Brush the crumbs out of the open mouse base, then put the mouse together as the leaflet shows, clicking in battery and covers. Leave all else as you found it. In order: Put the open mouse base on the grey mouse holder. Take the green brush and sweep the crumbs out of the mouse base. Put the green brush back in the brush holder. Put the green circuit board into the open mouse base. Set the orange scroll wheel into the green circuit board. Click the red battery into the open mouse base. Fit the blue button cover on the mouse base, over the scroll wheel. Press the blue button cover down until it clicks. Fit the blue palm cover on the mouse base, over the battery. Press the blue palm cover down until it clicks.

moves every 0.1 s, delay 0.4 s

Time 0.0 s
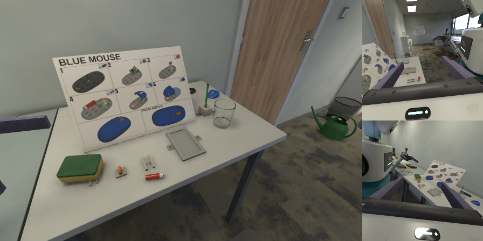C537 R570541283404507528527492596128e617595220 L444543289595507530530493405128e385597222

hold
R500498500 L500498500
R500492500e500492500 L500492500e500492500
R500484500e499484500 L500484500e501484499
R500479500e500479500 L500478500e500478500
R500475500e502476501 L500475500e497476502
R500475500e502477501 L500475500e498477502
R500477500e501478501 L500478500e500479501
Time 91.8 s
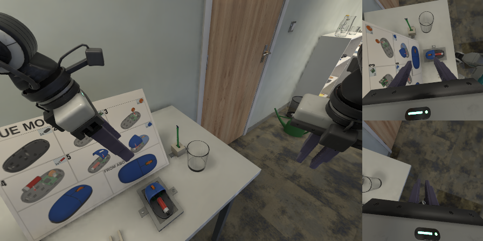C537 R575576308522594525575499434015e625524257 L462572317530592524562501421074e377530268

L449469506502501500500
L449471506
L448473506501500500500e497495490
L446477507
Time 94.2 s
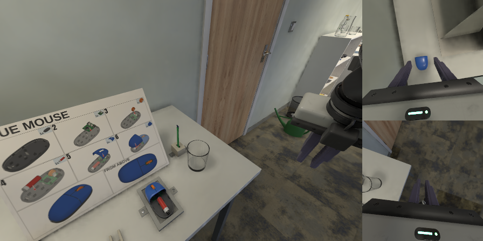C537 R575575308522594525575499434015e626524257 L361606336530593520556500417074e368543252

hold
L500500501
L501505502
L502511503500499500500
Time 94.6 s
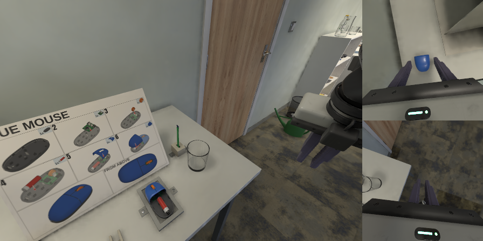C537 R575575308522594525575499434015e625524257 L361613337530593520555500417074e368545254

L503515504
L504516504
L505514503
L504510502
L502506501
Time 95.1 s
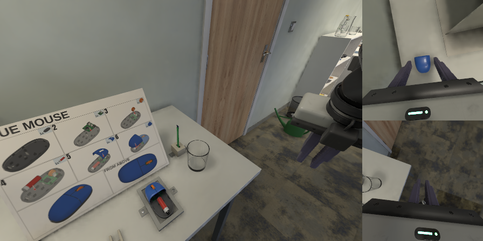C537 R575575308522594525575499434015e625524257 L361617338530593520556500417074e369546255

hold
hold
hold
L500499500500500500475
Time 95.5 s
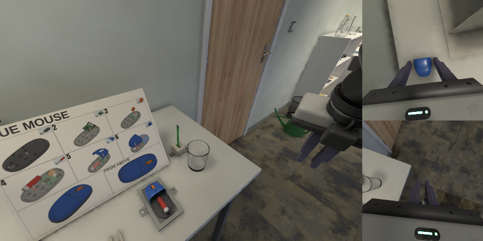C537 R575575308522594525575499434015e625524257 L363622339530593520556500417074e370548256

hold
L500500500
hold
hold
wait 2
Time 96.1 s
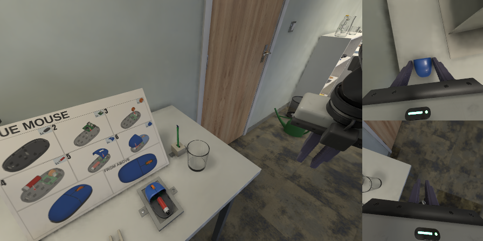C537 R575575308522594525575499434015e625524257 L363622339530593520556500417058e370548256

hold
L500496500
L501490500
L505478501500499500500
L511466502500497500500
L515454502500495500500
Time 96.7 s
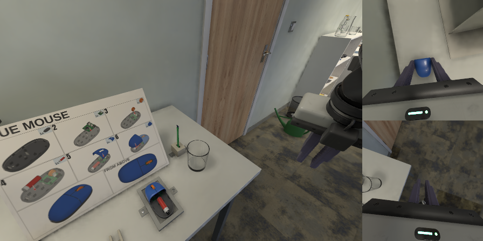C537 R575575308522594525575499434015e625524257 L363622339530593520556500417055e370548256

L517446502500495500500
L518443502499495500500
L519443503499494500500e502482503
L519443504499494500500
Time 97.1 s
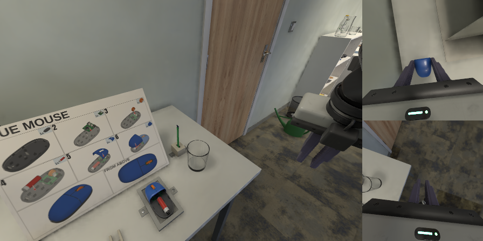C537 R575575308522594525575499434015e625524257 L367610339529593521559500419055e368545254

L519443503499495500500
L520445502499494500500
L522445501500493500500
L525447499500491500500
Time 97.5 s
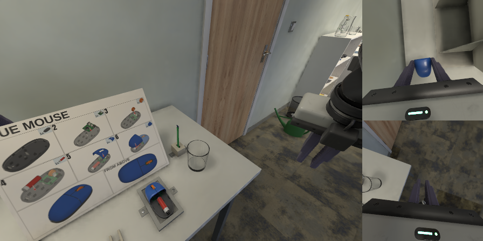C537 R575575308522594525575499434015e625524257 L374585341526594523566500425055e368539252

L530450496500488500500
L536457491499484500500
L542466486499480500500
L547480481500476500500
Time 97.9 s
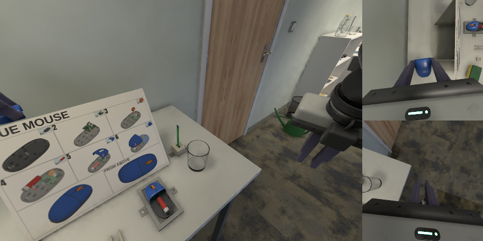C537 R575575308522594525575499434015e625524257 L384560341524594525573500432055e370531257

L550494477500473499500
L550507476500474498500
L550517477500477498500e502495502
L549525478499480499500
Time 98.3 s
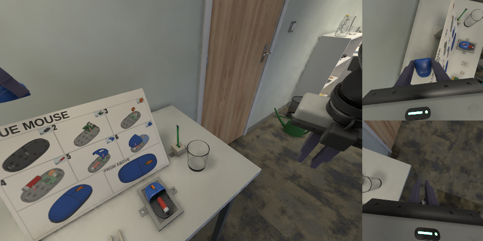C537 R575575308522594525575499434015e625524257 L401543336515594530589501454055e373525259

L547531479499483499500
L545536481498486499500
L543539482498488499500
L542541484499490499500
